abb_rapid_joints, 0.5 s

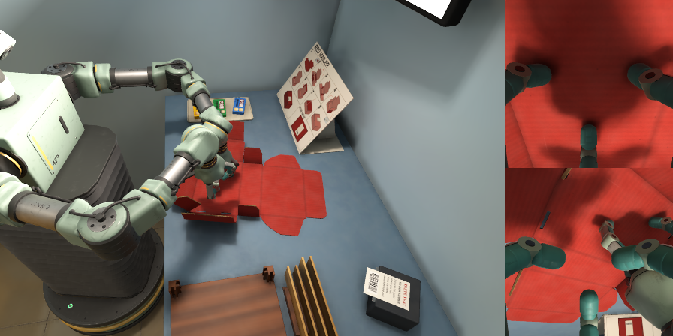R joints 95 22 -87 87 -112 94 128, 551 -20 121, 9 27 -96, -1 96 27, 45, tips 0 -31 133, 26 15 132, -26 15 133. L joints 89 21 -96 83 -122 101 60, 549 89 16, 0 0 -100, 88 48 0, 77, tips 0 47 146, 40 -23 145, -40 -23 145. Torso joints 288. Base. Camera 651 -631 870, 1 67 -74, 100 4 5
T_ROB_R: MoveAbsJ [95.0,21.6,-87.4,87.4,-112.2,93.8,127.9], vmax, fine, tool0;
T_ROB_R: g_MoveTo 44.5;
T_ROB_R: Set_thumb [0.0,-30.7,133.0];
T_ROB_R: Set_index [25.8,15.1,132.5];
T_ROB_R: Set_middle [-26.1,15.1,132.6];
T_ROB_L: MoveAbsJ [88.9,21.0,-95.6,83.0,-121.6,100.9,59.8], vmax, fine, tool0;
T_ROB_L: g_MoveTo 76.6;
T_ROB_L: Set_thumb [0.0,46.9,145.9];
T_ROB_L: Set_index [39.7,-22.8,145.0];
T_ROB_L: Set_middle [-39.9,-23.3,145.1];
Set_torso [287.5];
Set_base [0.0,0.0,0.0];

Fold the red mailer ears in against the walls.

T_ROB_R: MoveAbsJ [92.6,10.6,-87.4,53.3,-111.8,85.3,106.0], vmax, fine, tool0;
T_ROB_R: g_MoveTo 44.6;
T_ROB_R: Set_thumb [0.0,-31.2,132.8];
T_ROB_R: Set_index [25.7,15.4,132.3];
T_ROB_R: Set_middle [-26.3,15.3,132.7];
T_ROB_L: MoveAbsJ [87.2,21.0,-96.0,82.5,-121.9,99.7,59.8], vmax, fine, tool0;
T_ROB_L: g_MoveTo 82.1;
T_ROB_L: Set_thumb [0.0,49.1,146.9];
T_ROB_L: Set_index [42.7,-24.8,147.0];
T_ROB_L: Set_middle [-40.9,-23.9,147.2];
